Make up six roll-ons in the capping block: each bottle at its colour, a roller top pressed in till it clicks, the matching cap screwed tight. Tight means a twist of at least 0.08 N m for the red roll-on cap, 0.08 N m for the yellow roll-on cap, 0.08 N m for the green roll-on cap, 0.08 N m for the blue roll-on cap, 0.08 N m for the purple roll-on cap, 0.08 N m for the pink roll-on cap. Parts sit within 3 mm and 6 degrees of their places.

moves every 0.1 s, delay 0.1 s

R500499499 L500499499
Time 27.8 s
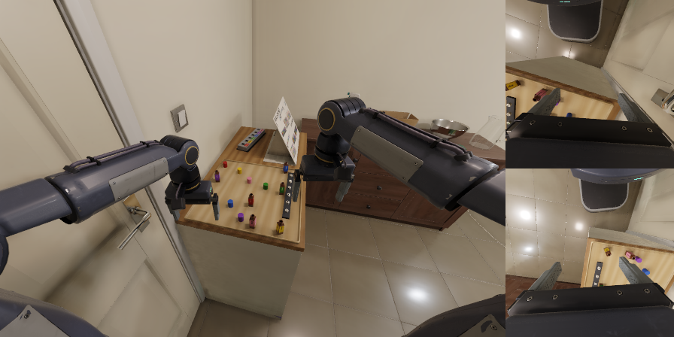C537 R545590342500600500400500500110e577538271 L459610343500600500400500499110e428538273 E500537

R500497499 L500497499
R500493499e500493500 L500493499e500493500
R500487499e500486500 L500486499e500486500
R500481499e500481500 L500480499e500481501
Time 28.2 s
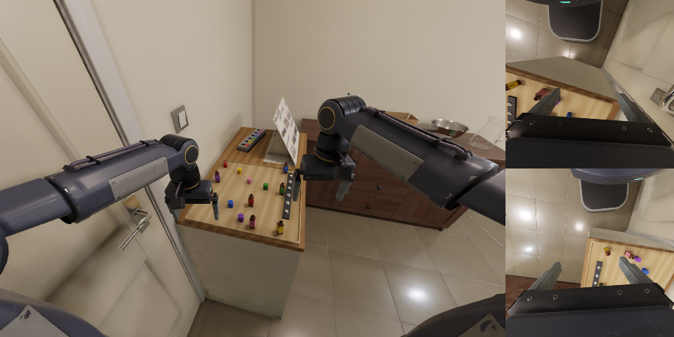C537 R545589342500600500400500500110e577538271 L459610343500600500400500499110e428539272 E500537

R500476499e500480501 L500476499e500480500
R500474499e500480501 L500475499e500479500
R500475499e500479501 L500476499e500479500
R500478499e500479500 L500478499e500479500
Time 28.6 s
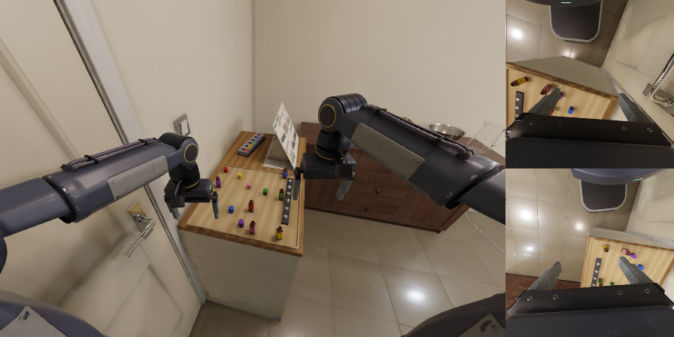C537 R545588343500600500400500500110e577538271 L459609343500600500400500499110e428537272 E500537

R500479499e500479500 L500479499e500479501
R500479498e500479500 L500479499e500479501
R500480498e500479500 L500480499e500479500
R500479499e500479500 L500478499e500479500
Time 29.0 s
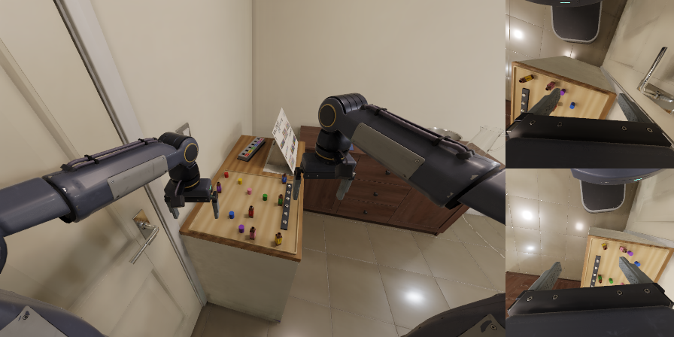C537 R545588342500600500400500500110e577539271 L459609343500600500400500499110e427539272 E500537

R500479499e500479501 L500479498e500479500
R500478499e500479501 L500478499e500479500
R500479499e500479500 L500479499e500480501
R500479499e499479500 L500479499e500479500
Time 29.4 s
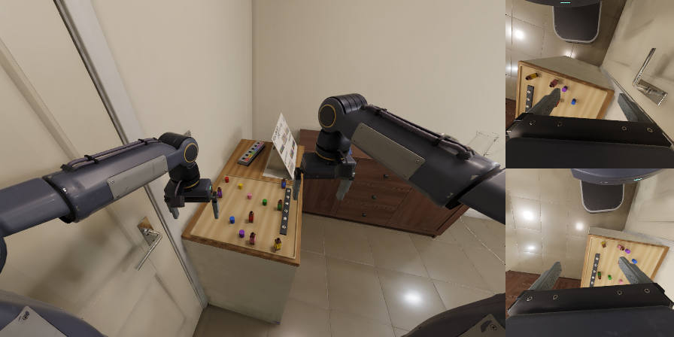C537 R545588342500600500400500500110e577538271 L459609343500600500400500499110e427538272 E500537

R500481499e500480500 L500482499e501480501
R500485499e501480500 L500486499e501480501
R500492499e500487500 L500492499e500487501
hold
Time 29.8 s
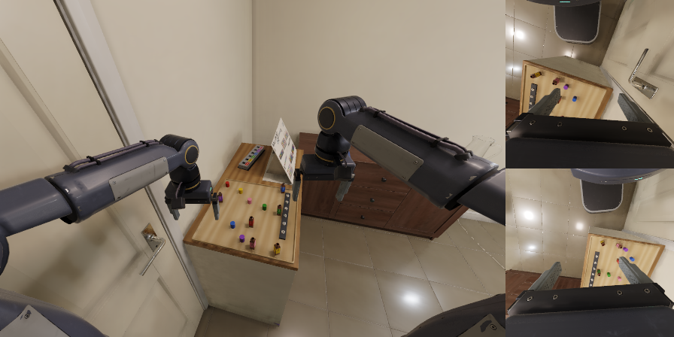C537 R545590343500600500400500500110e577538271 L459611343500600500400500500110e428538273 E500537

hold
hold
hold
hold
B500499501
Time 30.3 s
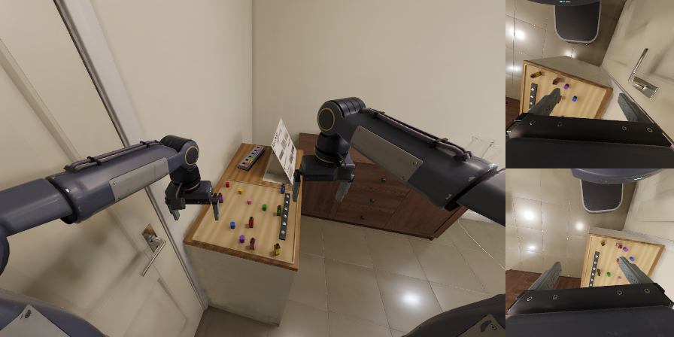C537 R545590343500600500400500500110e577537271 L459611343500600500400500499110e428538273 E500537

B499496504
B499492508
B499487513
B498483517
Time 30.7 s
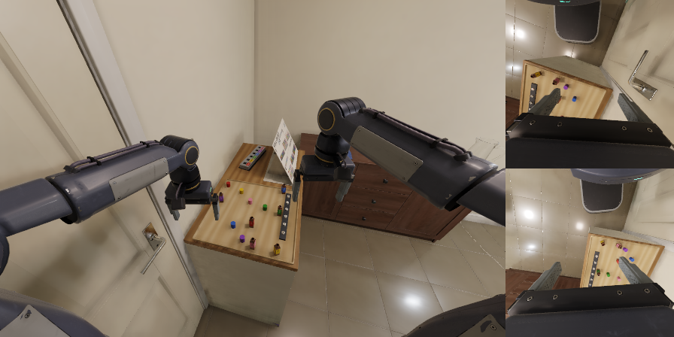C537 R545590343500600500400500500110e576537271 L459611343500600500400500499110e428538273 E500537

B497479521
L501499498 B497476525
B497471529
B496468532
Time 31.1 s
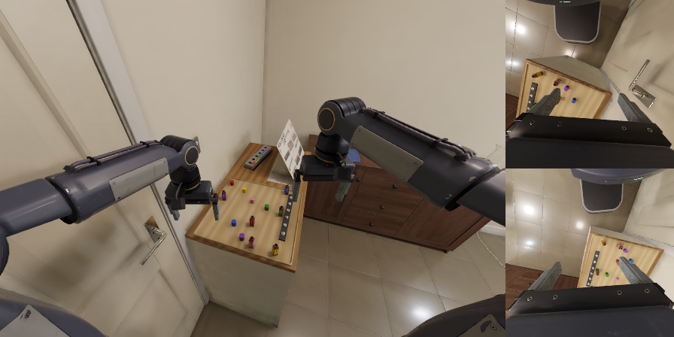C537 R545590342500600500400500500110e577537271 L459611343500600500400500499110e428538273 E500537

B496464537
B496460541
B496456544
B495453547
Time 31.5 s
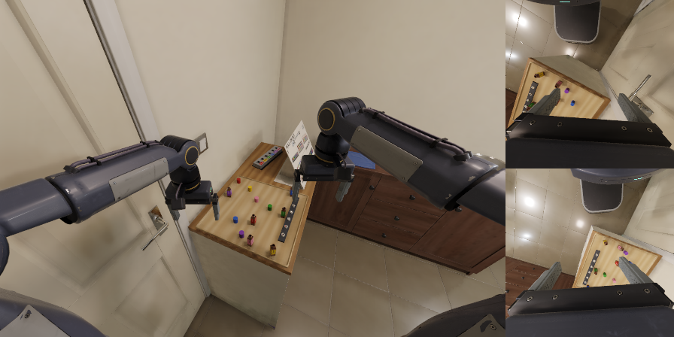C537 R545590343500600500400500500110e575537270 L459611343500600500400500499110e426538274 E500537

B495450550
B495448552
B495443557
B495442558
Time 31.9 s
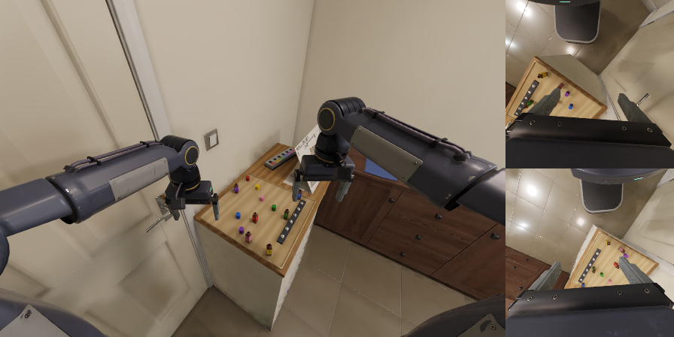C537 R545590343500600500400500500110e575537270 L459611343500600500400500499110e426538275 E500537

B495439562
B495436564
B495433567
B495432568
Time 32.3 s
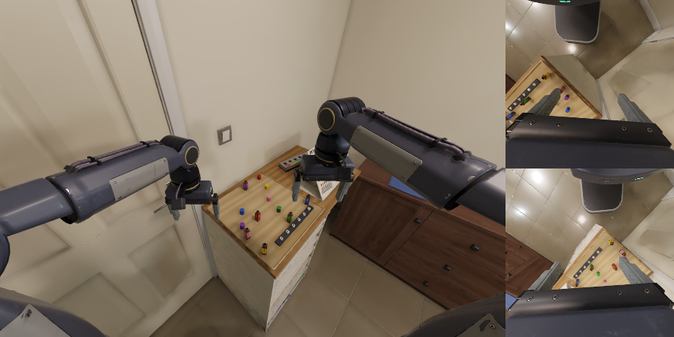C537 R545590343500600500400500500110e577538271 L459611343500600500400500499110e428538273 E500537

B495430570
B495428573
B495430571
B494426575
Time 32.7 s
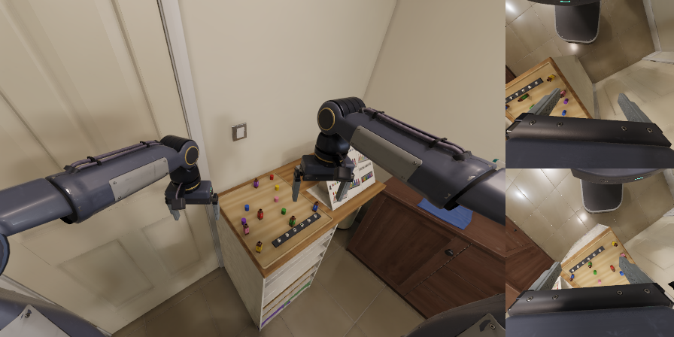C537 R545590343500600500400500500110e573537270 L459611343500600500400500499110e425538276 E500537

B494426574
B495425576
B495425576
B495425575
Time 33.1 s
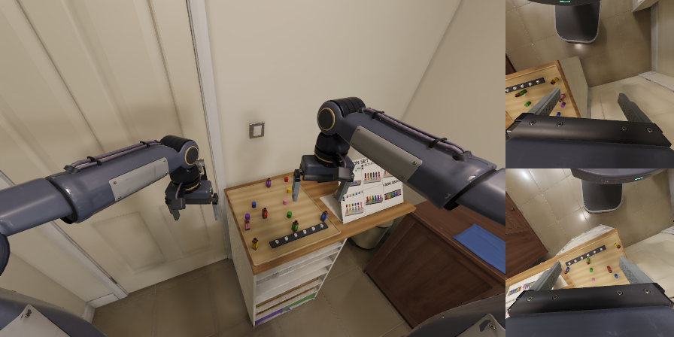C537 R545589343500600500400500500110e573537270 L459610343500600500400500499110e424538276 E500537

B495425575
B495424576
B494425575
B494426574
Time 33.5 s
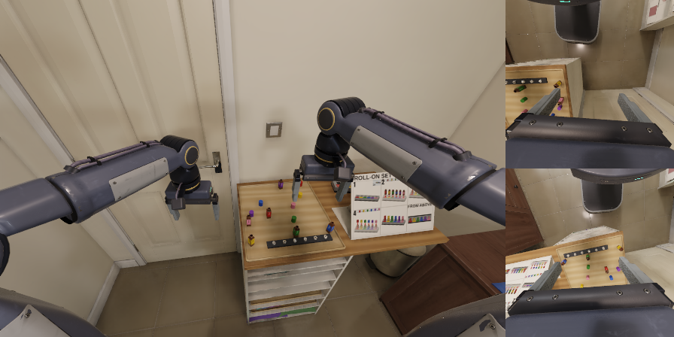C537 R545590343500600500400500500110e577538272 L459611343500600500400500499110e428538273 E500537

B495429572
B495430571
B495430571
B495433567
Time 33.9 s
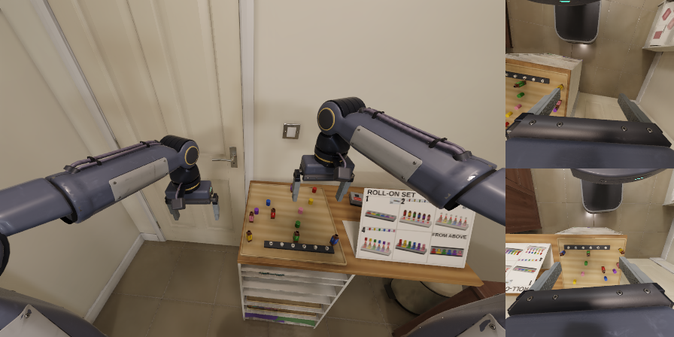C537 R545590343500600500400500500110e574537270 L459611343500600500400500499110e425538275 E500537

B495433567
B495436564
B495440560
B495443558
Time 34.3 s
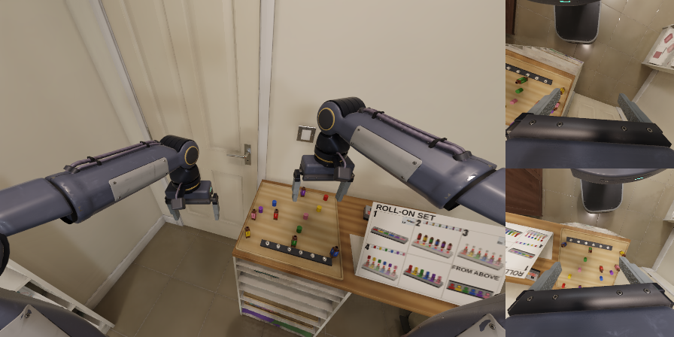C537 R545590343500600500400500500110e573537270 L459610343500600500400500499110e425538275 E500537

B495446556
B495447554
B495450549
B495452547
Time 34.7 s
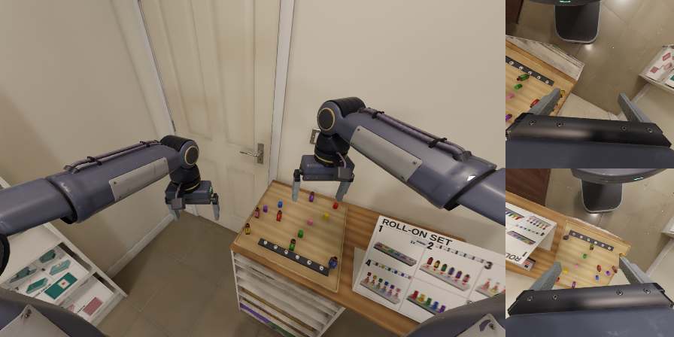C537 R545590343500600500400500500110e574538270 L459611343500600500400500499110e425538275 E500537

B496458542
B496460541
B497465536
B497468533
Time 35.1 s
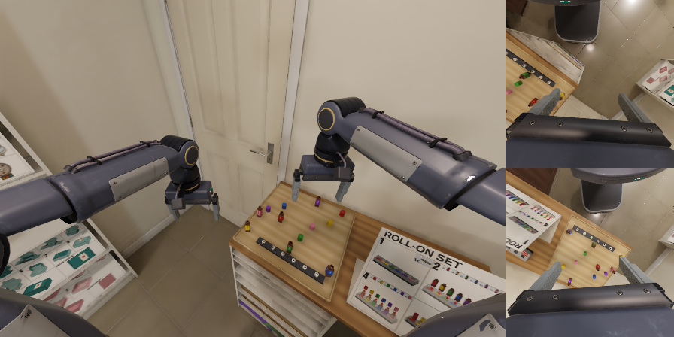C537 R545590343500600500400500500110e576537271 L459611343500600500400500499110e427538273 E500537

B497472529
B497476523
B497480520
B498485516
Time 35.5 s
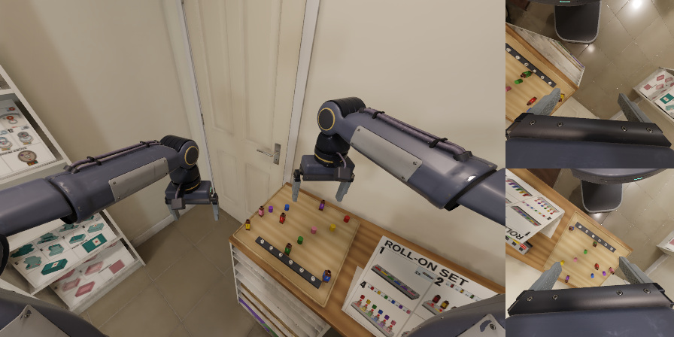C537 R545590343500600500400500500110e575537271 L459611343500600500400500499110e427538273 E500537

B499488512
B499493507
hold
hold
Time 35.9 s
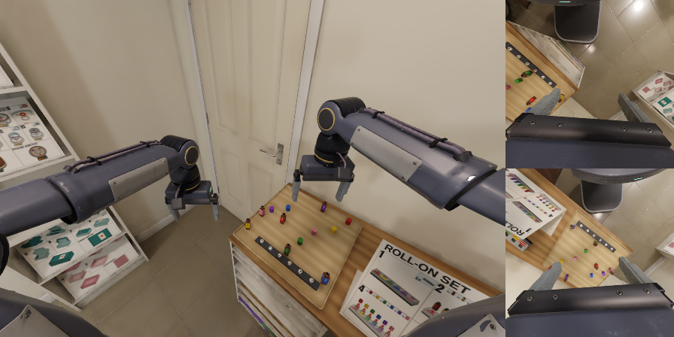C537 R545590343500600500400500500110e576537271 L459611343500600500400500499110e427538273 E500537

hold
hold
hold
E495503
E474514
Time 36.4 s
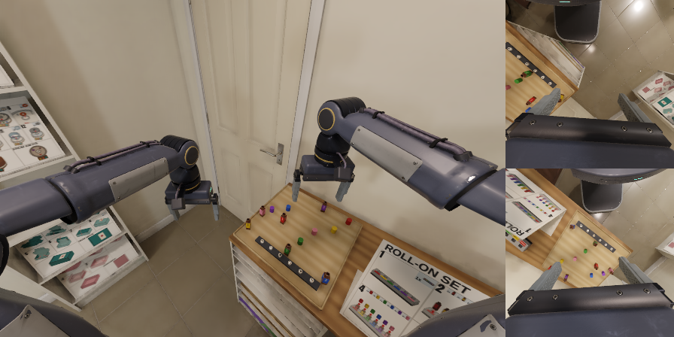C537 R545590343500600500400500500110e577537271 L459611343500600500400500499110e428538273 E500537

E442530
E411546
E393556
E395555
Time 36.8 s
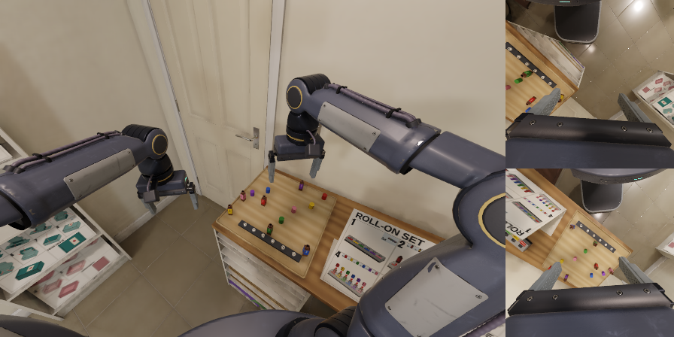C543 R523588350500600500402500480110e568536286 L439609334500600500402500480110e421536259 E489543

E417544
E450526
hold
hold
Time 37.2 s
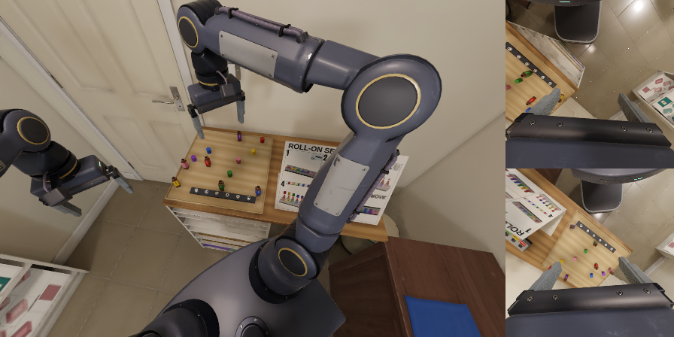C554 R477585352500600500417500445110e543533310 L406606305500600500417500444110e418533229 E466554

hold
hold
hold
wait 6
R494500506500502500460
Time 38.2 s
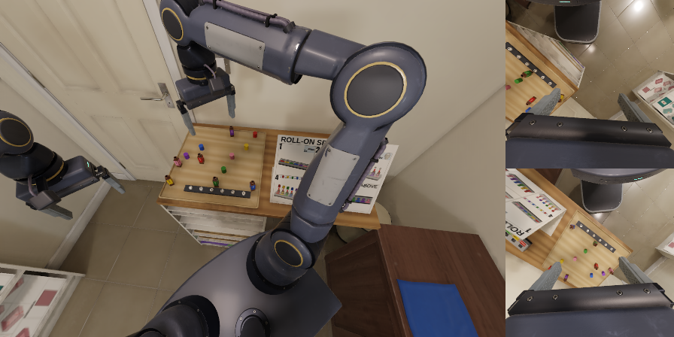C555 R474585352500600500418500442110e541533312 L404606303500600500419500442110e418533227 E465555

R487501515500504500460
R478504524500507500460
R473506529500508500460
R470511533500509500460
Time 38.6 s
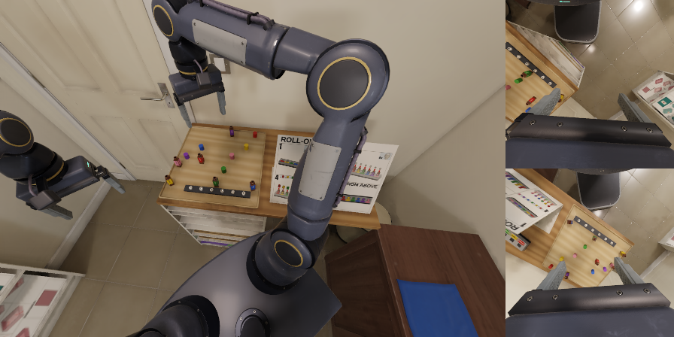C555 R468586358500600500415500447092e534534317 L404606303500600500419500442110e418533227 E465555

R469516533501509501463
R470523533501509501500
R473528530501509500500
R477533527501509500500
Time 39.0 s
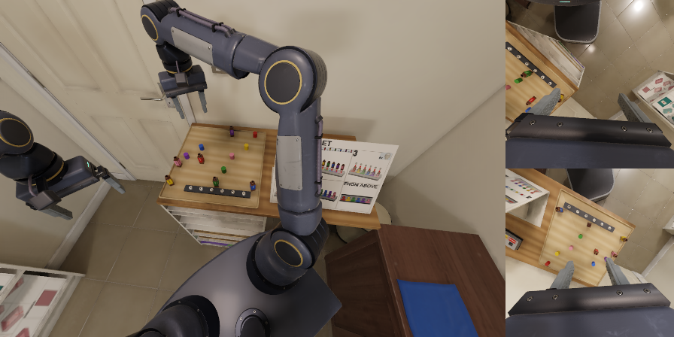C555 R453594375500600499408500461053e518540327 L404606303500600500419500442110e418533227 E465555

R479538524501509501500
R482541520500509501500
R485544516500510500500
R488546513501510500500
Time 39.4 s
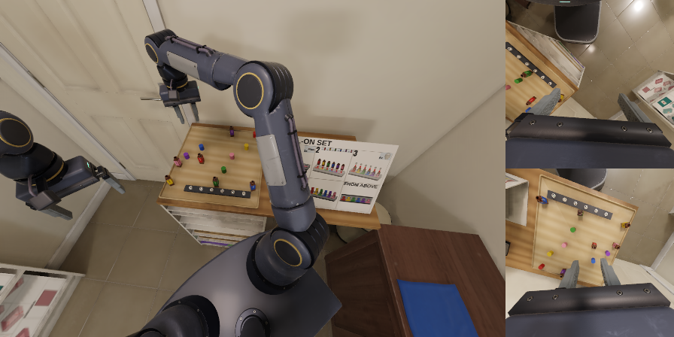C555 R444612385500600499403500474040e507549336 L404606303500600500419500442110e418533227 E465555

R490547511501509501500
R492549509500509501500
R494548507500509501500
R496548505501509500500
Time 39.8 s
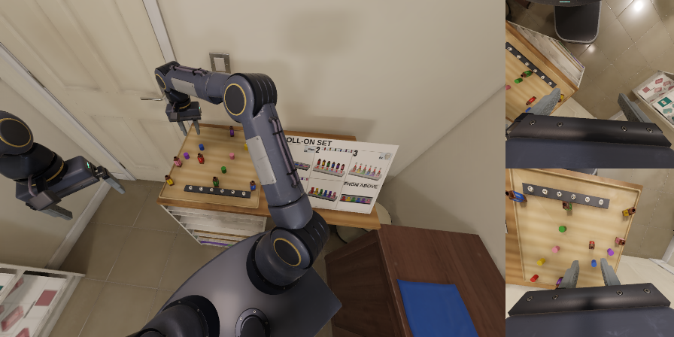C555 R440631389500600499401500487040e500557341 L404606303500600500419500442110e419533227 E465555

R497549503501509500500
R498544501501508500500
R500538501500507500500
R500530500500506501500
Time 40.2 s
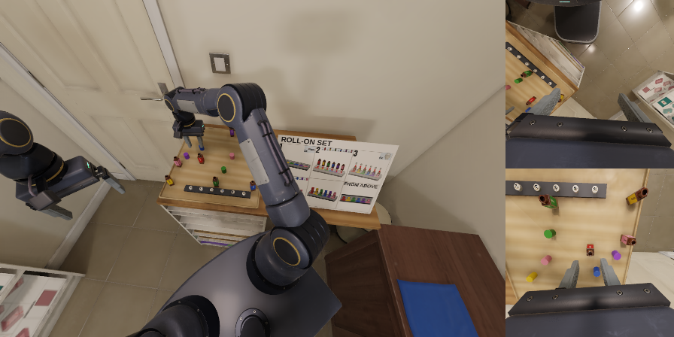C555 R438651391501600500400501500040e495564345 L404606303500600500419500442110e419533227 E465555

R500521500500504501500e498511507
R501512499e500508505
R501506499
hold
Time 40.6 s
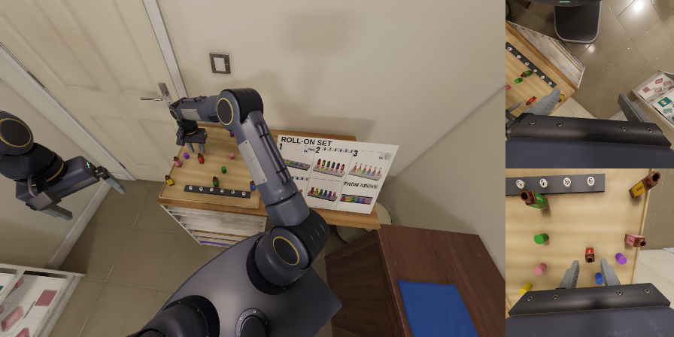C555 R438662391500600500400500506040e494569347 L404606303500600500419500442110e419533227 E465555

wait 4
R501498499
hold
hold
hold
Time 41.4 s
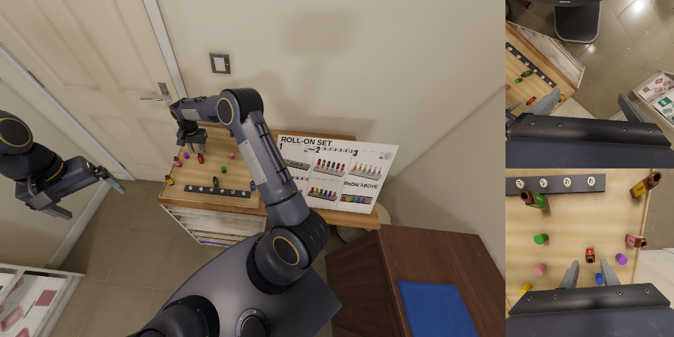C555 R438662391500600500400500506040e494569347 L404606303500600500419500442110e419533227 E465555

R500506500501501500500
R500513500501502500500
R500519500
R501521499
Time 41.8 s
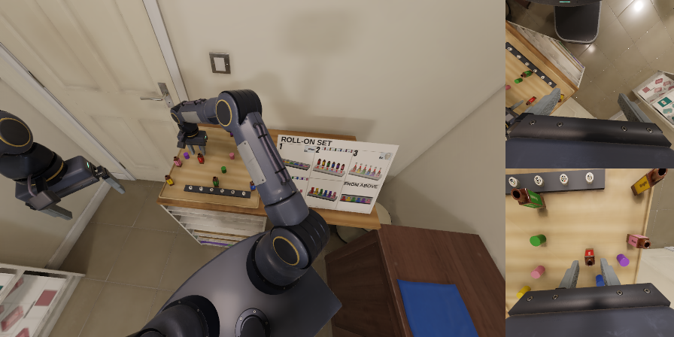C555 R438666392500600500400500508040e493570348 L404606303500600500419500442110e419533227 E465555

R501516499
R501510499
R501505500
hold
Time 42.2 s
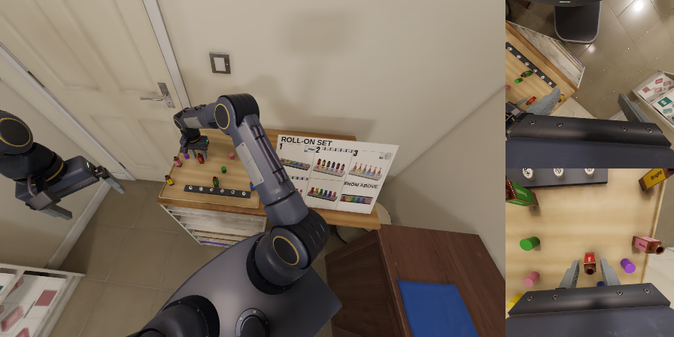C555 R438673391500600500400500508040e492574349 L404606303500600500419500442110e419533227 E465555

hold
R500499499500500500460
hold
hold
hold
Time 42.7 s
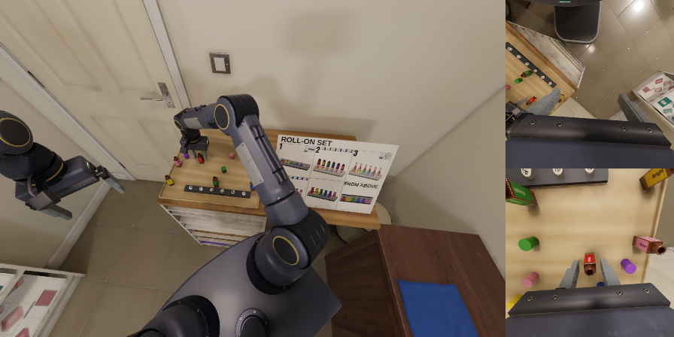C555 R438673392500600500400500508033e491574349 L404606303500600500419500442110e419533227 E465555

hold
hold
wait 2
R502490499500501500500
R505479500
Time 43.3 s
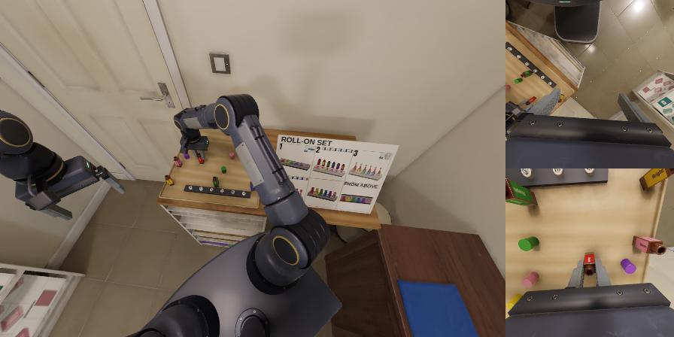C555 R438673392500600500400500508020e491574349 L404606303500600500419500442110e419533227 E465555

R516470503500502500500
R529469506500503500500
R541475509500503500500
R547483511500503500500
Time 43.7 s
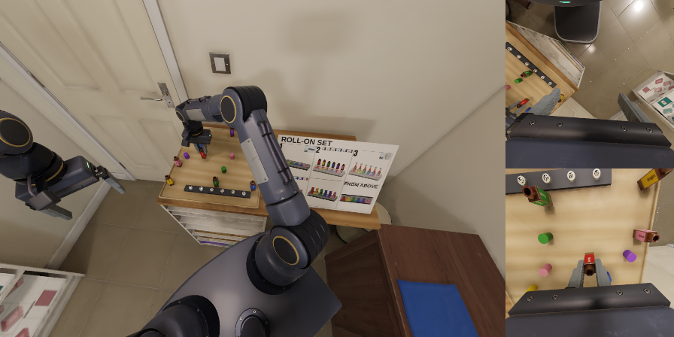C555 R445662393500600501401500511020e498566347 L404606303500600500419500442110e419533227 E465555

R551490512499503500500
R551494511499503500500
R552496511
R552498511500502499500
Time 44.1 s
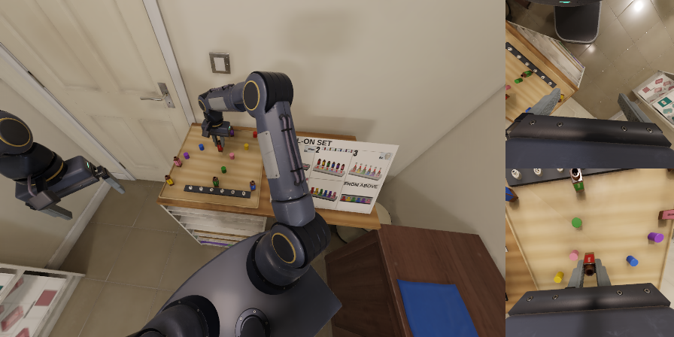C555 R466657398500600500401500515020e512559347 L404606303500600500419500442110e418533227 E465555

R552499511500503499500
R551499512500503500500e529497501
R552499512501503500500
R552499511500503500500
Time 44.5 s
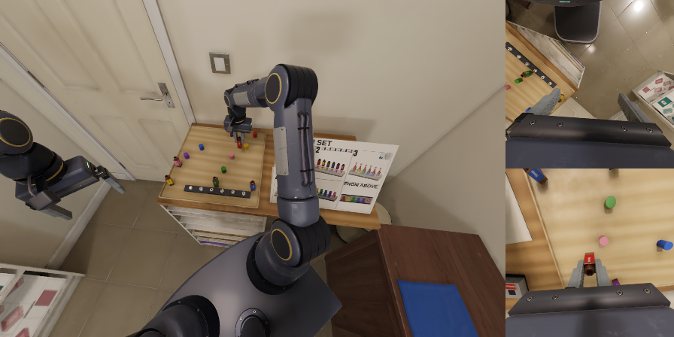C555 R486657403500600500402500518020e524556347 L404606303500600500419500442110e418533227 E465555

R551499511500503500500
R552499512500503500500
R551499511500503499500
R552499511500503499500
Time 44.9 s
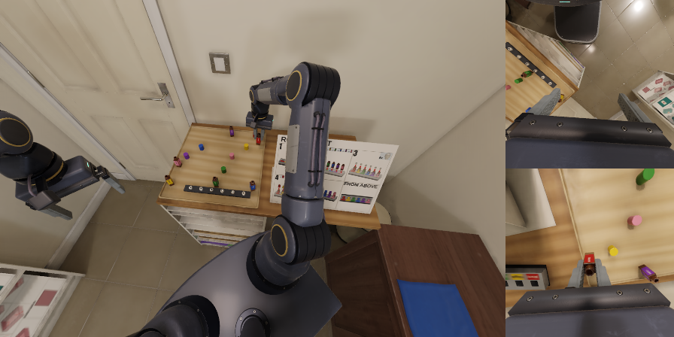C555 R508657409500600500403500523020e535556347 L404606303500600500419500442110e418533227 E465555

R552499511501503500500
R551499511501503500500
R552499512
R550501511500502500500
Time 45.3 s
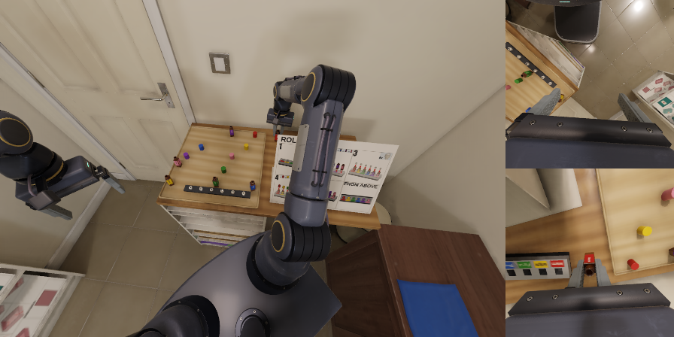C555 R534657415500600501404500528020e543558348 L404606303500600500419500442110e418533227 E465555

R546502510500503500500
R541503508500503500500
R528507505
R517510503500501499500
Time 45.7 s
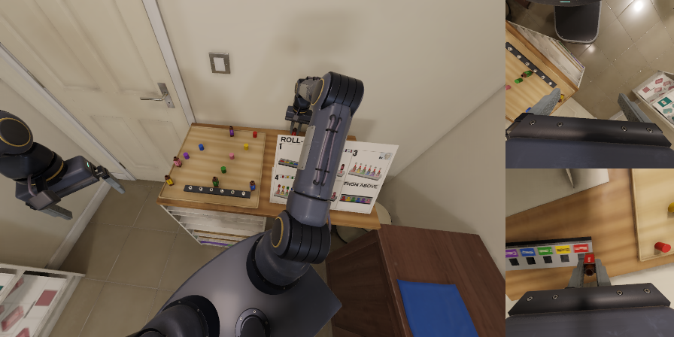C555 R552658419500600500405500531020e550563350 L404606303500600500419500442110e418533227 E465555

R507510501
R501507499
R499504498501500500500
hold
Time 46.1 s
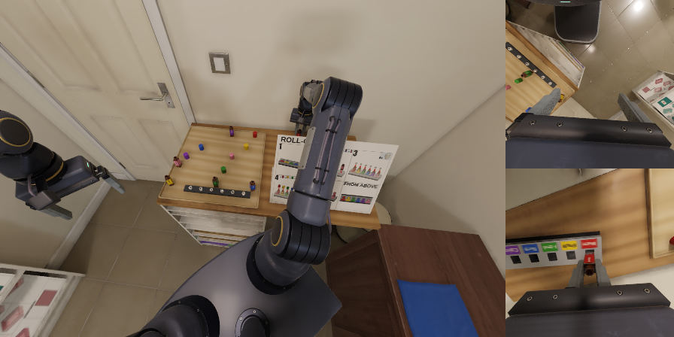C555 R559662421500600500405501532020e552567352 L404606303500600500419500442110e418533227 E465555

R500499499
hold
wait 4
R499498498
hold
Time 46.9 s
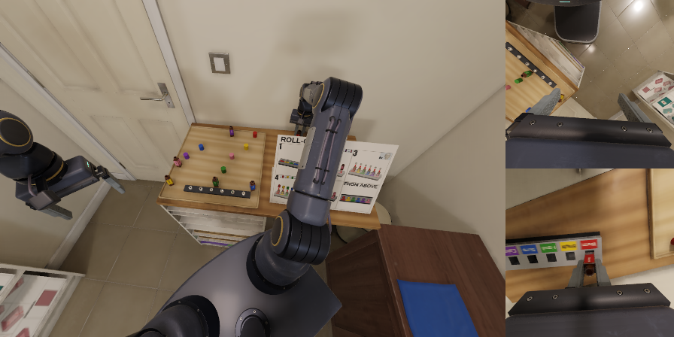C555 R558663421500600500405500532020e552567352 L404606303500600500419500442110e418533227 E465555

hold
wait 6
R500502499
R500506500499500501500
R500509500
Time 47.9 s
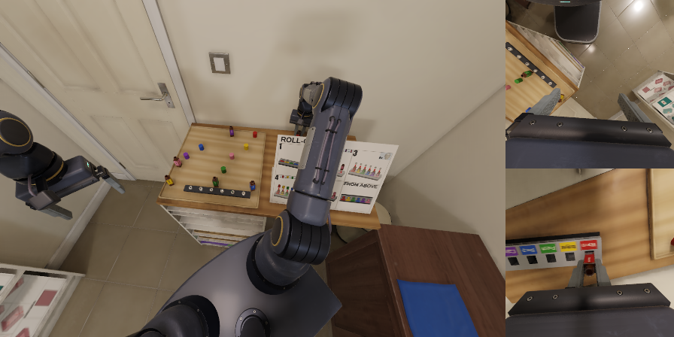C555 R558664421500600500405500532020e552567352 L404606303500600500419500442110e418533227 E465555

R501509499500500500500
R500511498
R500514498
R500510499
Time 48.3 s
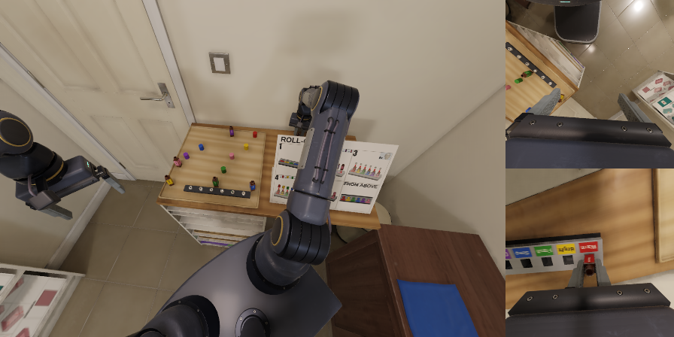C555 R558669421500600500405500532020e552570354 L404606303500600500419500442110e418533227 E465555

R500504499
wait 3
R500499499500500500511
hold
hold
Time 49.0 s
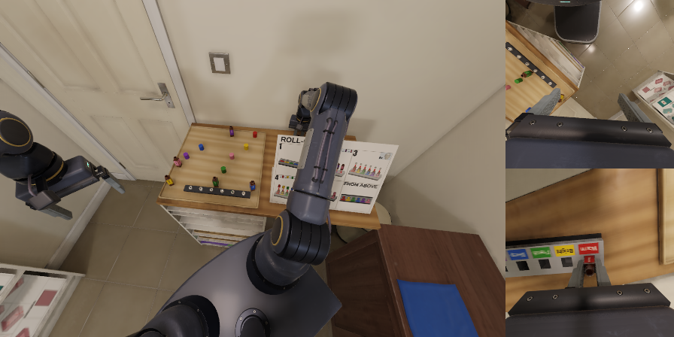C555 R559672421500600500405500532020e552571355 L404606303500600500419500442110e418533227 E465555

hold
hold
hold
R499493498
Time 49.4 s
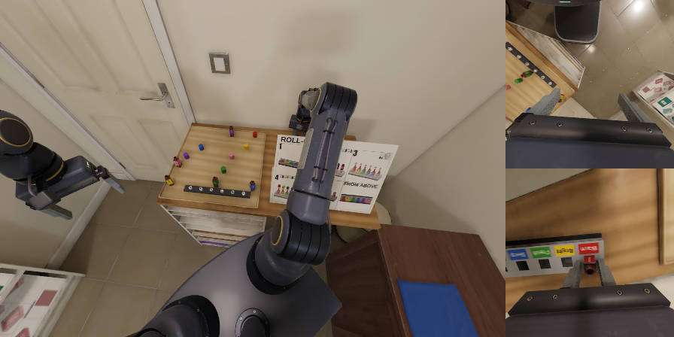C555 R559672421500600499405500532031e552571355 L404606303500600500419500442110e418533227 E465555

R499483498
R493475497501499500509
R482471495500498500500e496482490
R468475492500496500500
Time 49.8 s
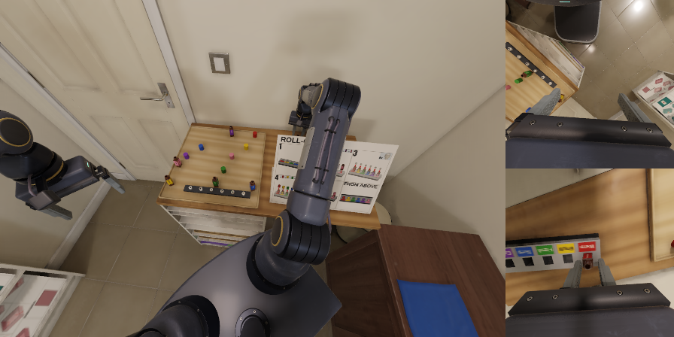C555 R556664420500600500405500531031e551568353 L404606303500600500419500442110e418533227 E465555

R456485488500494500500
R450493486500493500500
R448495485500493500500
R448497483500493500500
